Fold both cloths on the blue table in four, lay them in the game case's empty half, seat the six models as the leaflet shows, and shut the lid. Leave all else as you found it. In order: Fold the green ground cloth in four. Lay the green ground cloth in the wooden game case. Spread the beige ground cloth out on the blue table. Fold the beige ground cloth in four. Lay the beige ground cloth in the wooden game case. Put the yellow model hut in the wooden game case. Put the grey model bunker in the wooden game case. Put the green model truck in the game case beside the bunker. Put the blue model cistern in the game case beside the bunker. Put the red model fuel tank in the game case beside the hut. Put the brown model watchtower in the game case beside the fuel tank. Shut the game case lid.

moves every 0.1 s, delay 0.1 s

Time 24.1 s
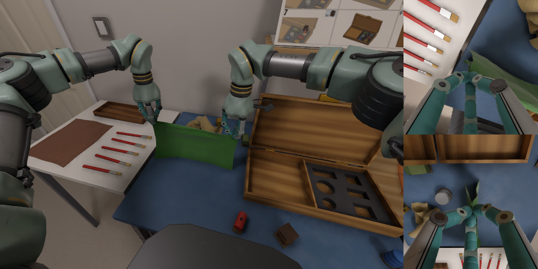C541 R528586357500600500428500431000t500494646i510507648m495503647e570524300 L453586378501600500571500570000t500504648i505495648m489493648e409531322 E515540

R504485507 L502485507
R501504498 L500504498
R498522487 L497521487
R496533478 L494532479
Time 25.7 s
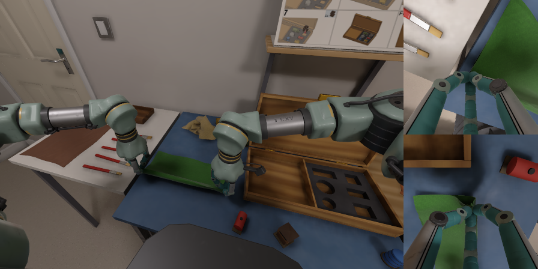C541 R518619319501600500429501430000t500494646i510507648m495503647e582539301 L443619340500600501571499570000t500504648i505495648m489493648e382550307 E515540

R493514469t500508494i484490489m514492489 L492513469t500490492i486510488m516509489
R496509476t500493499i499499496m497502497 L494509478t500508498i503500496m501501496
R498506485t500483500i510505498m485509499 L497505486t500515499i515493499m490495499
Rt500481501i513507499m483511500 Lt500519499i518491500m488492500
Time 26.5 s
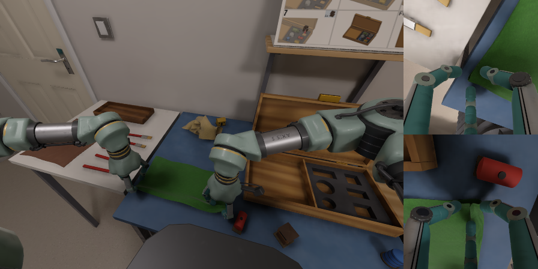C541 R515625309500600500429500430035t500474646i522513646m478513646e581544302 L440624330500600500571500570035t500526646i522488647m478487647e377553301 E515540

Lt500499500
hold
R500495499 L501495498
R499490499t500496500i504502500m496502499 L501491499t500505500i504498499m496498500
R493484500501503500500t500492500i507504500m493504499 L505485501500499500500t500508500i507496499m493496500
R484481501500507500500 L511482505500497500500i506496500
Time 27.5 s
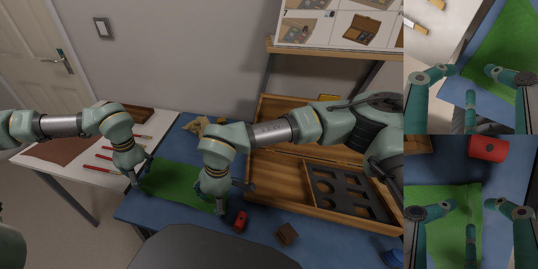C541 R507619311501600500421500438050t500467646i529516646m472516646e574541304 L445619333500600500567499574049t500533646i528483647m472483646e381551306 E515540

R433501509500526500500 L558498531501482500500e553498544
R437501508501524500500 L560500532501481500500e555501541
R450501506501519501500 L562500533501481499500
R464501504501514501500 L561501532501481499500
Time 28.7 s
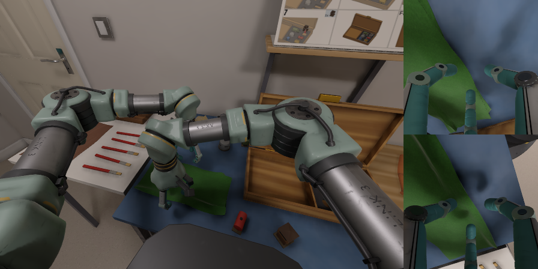C541 R476619315500600500403500474050t500467646i529516646m472517646e544546306 L487619356500600501526499596050t500533646i528483647m471483646e421552331 E515540

hold
R502502499
R503506499
R504511499
R505516499
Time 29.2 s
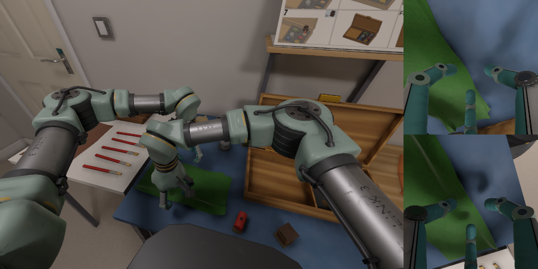C541 R477620315500600500403500474050t500467646i529516646m472517646e545547306 L487619356501600502526498597050t500533646i528483647m471483646e421552331 E515540

R505518498
R504517498
R502512496
R500507494
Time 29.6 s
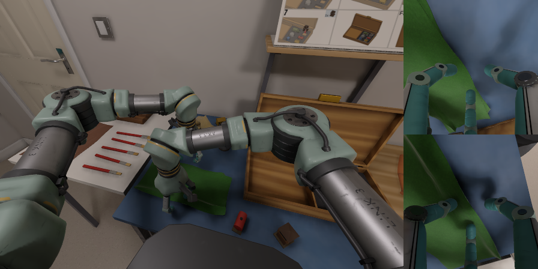C541 R478626315500600500403500474050t500467646i529516646m472517646e545550306 L487619356501600502526498597050t500533646i528483647m471483646e421552331 E515540

R499504492
R499501491
R499500492
R499500493
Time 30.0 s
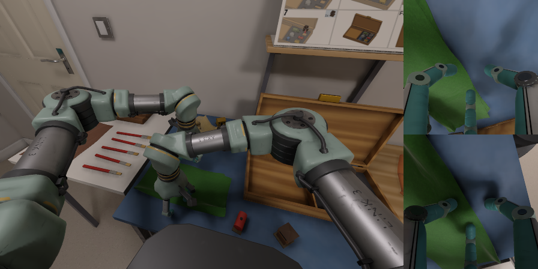C541 R477627313500600500403500474050t500467646i529516646m472516646e545552307 L487619356501600502526498597050t500533646i528483647m471483646e421552331 E515540

hold
hold
Rm500501501
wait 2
Rt500500501 L503499498
R501500498 L507501496500500501500
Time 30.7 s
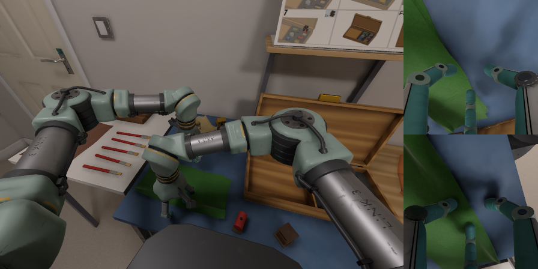C541 R477627312500600501403500474050t500467646i529516646m471516646e545552306 L487619356501600502526498597050t500533646i528483647m471483646e421552331 E515540

L513503494501500502500
Rm500502501 L519505491501500504500
L525507488501500505500
L528508486501500506500
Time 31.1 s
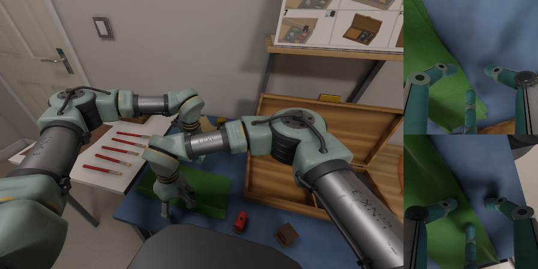C541 R477627312500600501403500474050t500467647i529516646m471516647e545552306 L490620355499600502526498596050t500533646i528483647m471483646e425553332 E515540

Rm500502500 L528510486501500506500
Rt500500499 L525511487501500505500
Rm500502500 L519512490500500504500
L513511493
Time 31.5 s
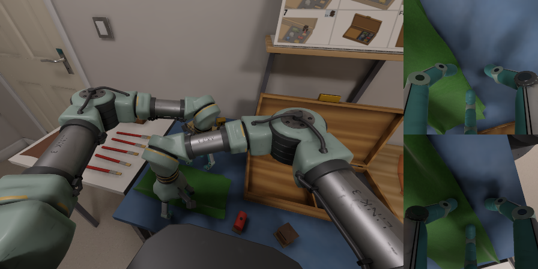C541 R477627312500600501403500474050t500467647i529516646m471516647e545552307 L498623351492600503526499596050t500533646i528483647m471483646e435553334 E515540

L508509496
L504506498
R500500495 L502503498
R499500492
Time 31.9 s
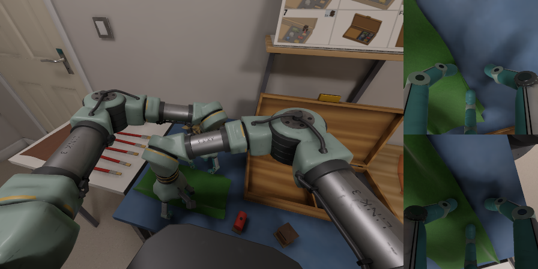C541 R477627312500600501403500474050t500467646i529516646m471516646e545552306 L501627350490599503526500597050t500533646i528483647m471483646e439555335 E515540

R498500490
R498500489
R499500491
L500498499m499500501
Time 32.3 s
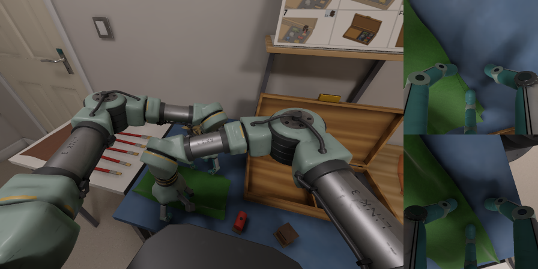C541 R476627310500600501403500474050t500467646i529516646m471516646e544552306 L502627350491600503526500596049t500533646i528483647m472483646e439556335 E515540

Rt500499501m501502501 L499493499
L496487500
L486484503500500498500
R500500498m501503500 L475485506499500495500
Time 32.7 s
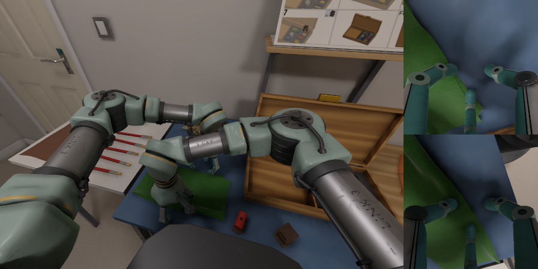C541 R476627309500600501403500474051t500467647i529516646m471516647e544552306 L501626350491600503526500596050t500533646i528483647m471483647e439555335 E515540

L465490509499500492500
L462495509499500491500
L471498507500500493500
hold
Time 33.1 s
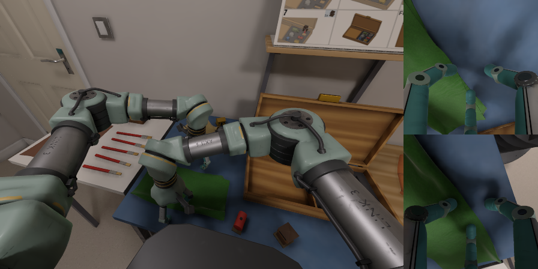C541 R476627309500600500403500474050t500467647i529516646m472517646e544552306 L491623353499600502526499596050t500533646i528483647m471483647e423554332 E515540

hold
Rm499502501
Rt500500499m499501501
hold
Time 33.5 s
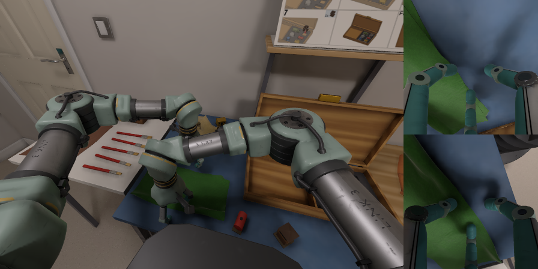C541 R476627309500600500403500474050t500467647i529516646m472517646e544552306 L488623354501600502526498596050t500533646i528483647m471483647e422555331 E515540

Lt500504501i504498500m497498500
L500499498500499500500t500508501i507496500m494497500
L500500497t500507500
L500501496500497500500i504498500
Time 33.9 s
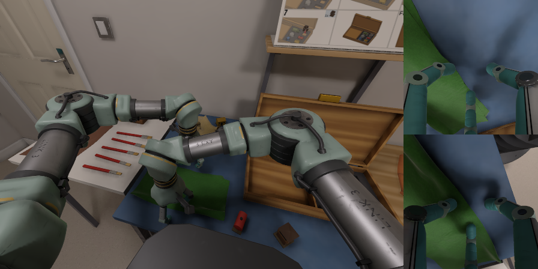C541 R476627309500600500403500474050t500467646i529516646m472517647e544552306 L488623354501600502526498597059t500538647i532481647m468481647e421555331 E515540

Rm498501500 L500503494500497500500
L500505493500496500500
L500507493500496500500
Ri499499500m500499500 L501508495500496500500
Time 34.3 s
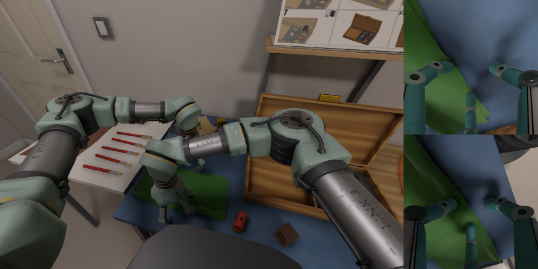C541 R476628309500600500403500474050t500467646i529516646m472517646e544552306 L488624352501600502523498597064t500541646i535480647m465480647e421556331 E515540

Rt500505499i493496498m507496498 L501508496
Rt500509498i487493496m513492496 L501507497
Rt500512497i485492495m515491495 L501505497
Rt500507498i491495497m509495497 L500503498
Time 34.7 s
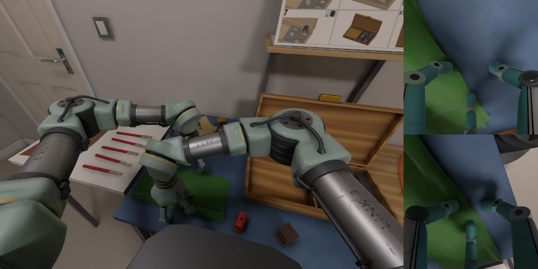C541 R476628309500600500403500474029t500475644i518511643m482511643e544552306 L488627351501600502520498598064t500541646i535480647m465480647e421558331 E515540

Rt500503500i498499500m502498500
Rt500502501i499499501m501499501 Lt500496500i496502500m505502499
Rt500507499i493496498m507496498 Lt500495500m505503499
Rt500511496i487493494m513493494 Li496502500
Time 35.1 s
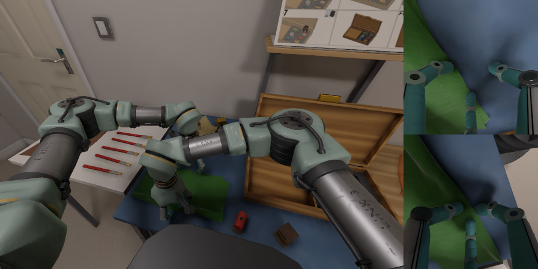C541 R476628309500600500403500474019t500480644i514508643m486508642e544552307 L488627351501600502520498598059t500538646i533481647m468482646e421558331 E515540

Rt500511496i487493494m513493494 L501500499t500495500i496502500m504502500
Rt500509497i491494496m509494496 Lt500495500i496502500m504502500
Ri493496498m507497498 Lt500495500i496502500
Rt500494506i507505507m493505507 Lt500495500i496502500m504502500
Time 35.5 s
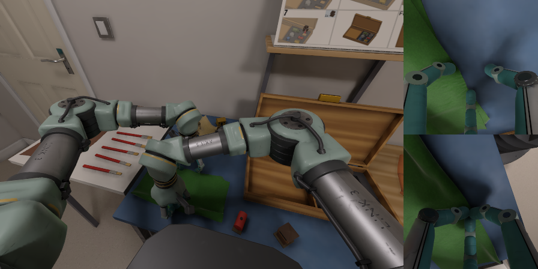C541 R476628309500600500403500474000t500490641i506502640m494502639e544552307 L488627351501600502520498598051t500533646i531483646m472484646e421558331 E515540

Rt500494506i506505507m494505507 Lt500495500i496502500m504502500
Rt500497504i504503505m496504505 Lt500495500i496502500
Rt500503501i499500502m500500502 Lt500495500i496502500m504502500
Rt500504501i496498500m503499501 Lt500495500i496502500m504502500
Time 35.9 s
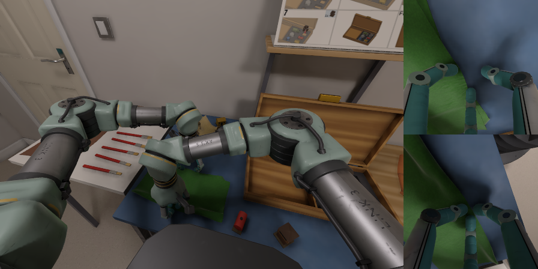C541 R476628309500600500403500474010t500486646i511506646m489506646e544552307 L488628351501600502520498598040t500526646i527485646m476486646e421558331 E515540

Rt500504501i496498500 Lt500495500i496502500m504502500
R501499499t500504500i496498500m504498500 L500499499t500495500i496502500m504502500
Rt500505500i496498500m504498500 Lt500495500m504502500
Rt500505500i496498500m504497500 Lt500495500i497502500m504502500
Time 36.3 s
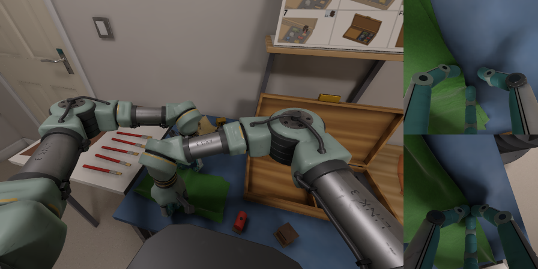C541 R476627309500600500403500474002t500490647i507504647m492505647e544552307 L488628351501600502520498598031t500520646i523486646m480488646e421558331 E515540

Rt500505500i495497500m505497500 Lt500495500i497502500m504502500
Rt500506499i494497499m506497499 Lt500495500i497502500m504502500
Rt500507499i494496499m507496499 Lt500495500i497502500m504502500
Rt500506497i493496496m506496496 L501499499t500495500i497502500m504503500
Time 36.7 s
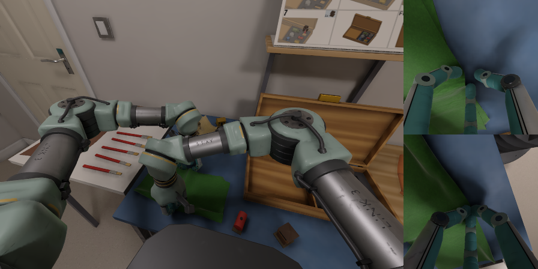C541 R476627309500600500403500474000t500493648i506504649m493504648e544552307 L488628351501600502520498598022t500514646i521488646m484491646e421558331 E515540

R501501498t500512494i484490490m515492491 Lt500495500i497502500m504503500
Rt500519489i476486483m522487484 Lt500495500i497502500m504503500
Rt500520488i474485481m525486482 Lt500495500i497502500m504502500
Rt500520488 Lt500495500i497503500m504502500
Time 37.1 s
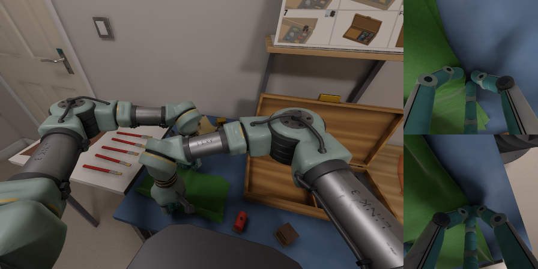C541 R476627309500600500403500474000t500495648i505504649m494503648e544552307 L488627351501600502520498598012t500508647i518489646m489494647e421558331 E515540

Lt500495500i496503500m504502500
Lt500495500m505503500
Lt500495500i496503500m505503500
R501499498 L501497499t500513499i499501500m494497499
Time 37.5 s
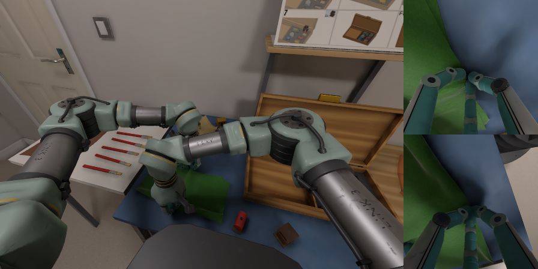C541 R476627309500600500403500474000t500495648i505504649m494503648e544552307 L488627351501600502520498598005t500504647i515491646m491494648e421558331 E515540

R501496498 L501494499t500517500i503499500m491495498
R501492498t500517490i478486484m522488485 L500490499t500509499i498501500m497499499
R500487498t500501496i494495493m506497493 L500486498t500509500i505497500m492496500
R500484498t500481500i515507498m486508498 L500484498t500514499i512493500m487493500
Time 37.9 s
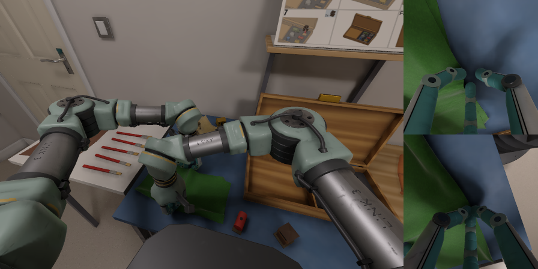C541 R476625309500600500403500474000t500494648i505504649m494503648e544551306 L488625351501600502520498598017t500517647i514492647m486492647e421557331 E515540

R500485499t500477499i523513498m478513499 L500485497500501501500t500516500i514492500m486492500
R501489499t500481500i522513500 L501488498500502501500m489494500
R501492500t500486500m486509501 L501492497t500505500
Rt500493500 L500495497499502500500
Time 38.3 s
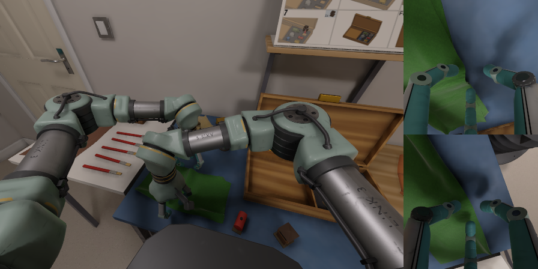C541 R476622309500600500403500474040t500473647i524514647m475514647e545548306 L488622351500600502521498598047t500532647i527484647m473484647e421555331 E515540

R500496499 L500496497499502500500
L500497497499502500500
R500497498 L500497497500502500500
R501497499 L500497497500502500500
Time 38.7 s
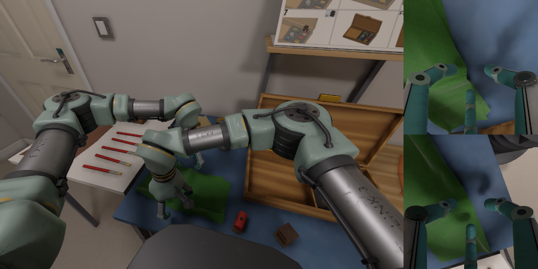C541 R476621309500600500403500474050t500467647i528517647m472517647e545548306 L488621350500600501523499597049t500533647i528484647m472484647e421554331 E515540

R501497499 L500497497500502500500
R501497499 L500497497500502501500
R500497499 L500497497500502501500
R500497499 L500497497500502500500
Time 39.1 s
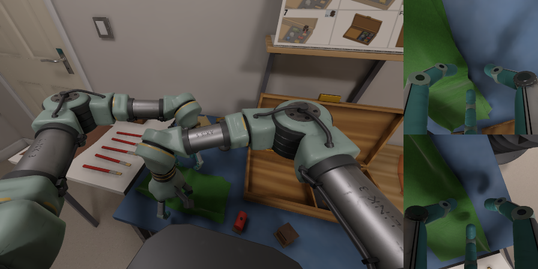C541 R476621309500600500403500474050t500467647i528517647m472517647e545547306 L488621349500600500525500597049t500533647i528484647m471484647e420554331 E515540

hold
L501498498500501500500
R501498499 L501498498
hold
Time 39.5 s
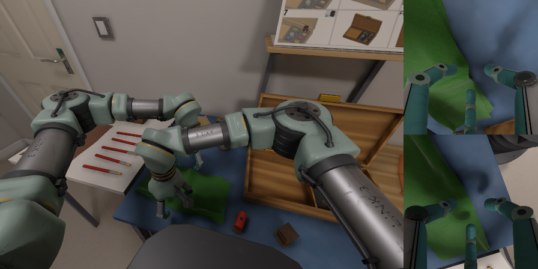C541 R476620309500600500403500474050t500467647i528517647m472517647e544547306 L488620349500600500527500596049t500533647i528484647m471484647e420553331 E515540

hold
hold
R501501498500502501500 L502501499500502500500
R501504499499505501500 L503503499500504500500
R501509499499507501500 L504508498501507500500
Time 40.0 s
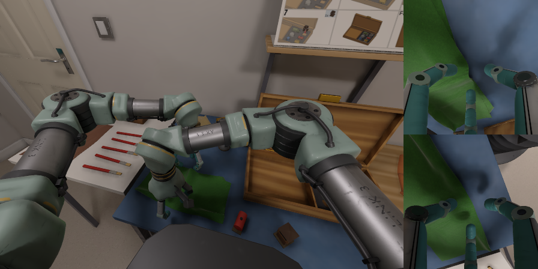C541 R476620309500600500403500475050t500467647i528517647m472517647e545547306 L488620349500600500528500596049t500533647i528484647m471484647e421553331 E515540

R501513499499508500500 L505512498501509500500
R501515499499507500500 L505515498501508500500
R500515499499506500500 L504515498501507500500
R500512499 L503512499
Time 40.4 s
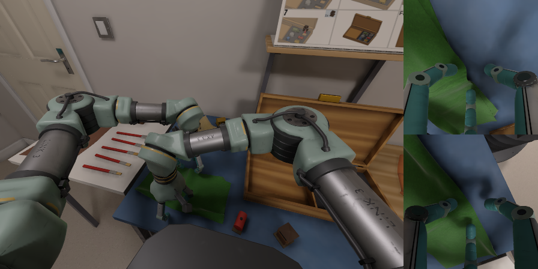C541 R476625309500600499402499483050t500467647i528517647m472517647e545551306 L489625349500600501536499593049t500533647i528484647m471484647e422555331 E515540

R501509499t500505500i496498500m504498500 L502508499t500495500i496502500m504502500
R501504500t500506500i495497500m505497500 L501504498i496503500
Rt500506500 Lt500495500i496503500m505502500
R502501501t500506500i495497500m504497500 L500500497t500495500i495503500m504503500
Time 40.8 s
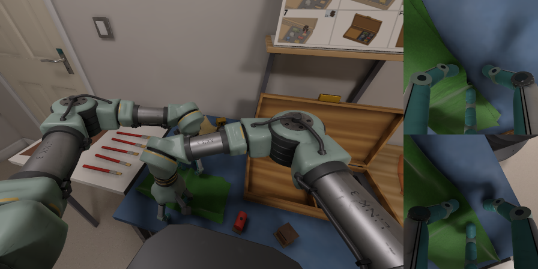C541 R476627309499600498401499485043t500471647i525515647m474515647e545553307 L490627349500600501538499592043t500529647i526485647m474485647e422557331 E515540

R502501501500500500500t500506500i495497500m505497500 L499500497t500495500m504503500
R502501501t500506500 L499500497t500495500i495503500m504503500
R502501501t500506500i495497500m504497500 L499500497t500495500i495503500m504503500
R502501501t500506500i495497500m504497500 L499500496t500495500m504502500
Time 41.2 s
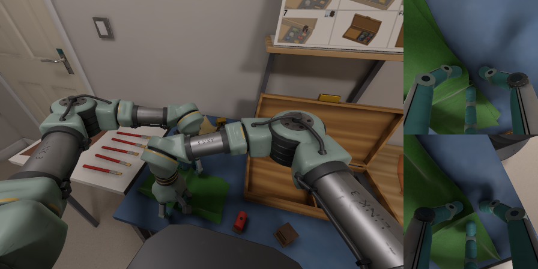C541 R476627310500600499401499485030t500479647i520511647m479512647e545553307 L489627348500600501538499592031t500522647i520488647m479488647e422557331 E515540

R501501501t500506500i495497500m504497500 Lt500495500i495502500m504502500
R501501502t500506500i495497500m504497500 L499500496t500495500i495502500m505502500
Rt500505500i495497500m504497500 Lt500495500i495502500m504502500
R502501501t500505500i495497500m504498500 L499500497t500495500i495502500m504502500
